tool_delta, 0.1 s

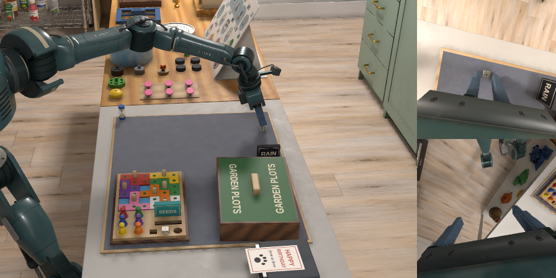R -463 710 960, 0 100 0, 64 0 77, 110. L 165 948 1652, 31 95 3, 8 0 -100, 25. Base. Camera 993, 0 53 85, 100 0 0

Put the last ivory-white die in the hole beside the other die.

R500500500 L499501510500499500500 B500500500
